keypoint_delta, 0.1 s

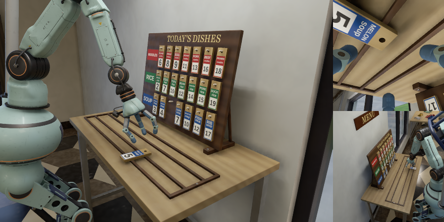R -86 359 861, 39 91 -15, 74 -21 64, 84, tips 0 -50 146, 44 25 146, -43 25 146. Base. Camera 1201, 0 29 96, 100 -1 0

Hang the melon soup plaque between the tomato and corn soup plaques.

R496499484469501499483516500t500499500i500500500m500500500 B500500500
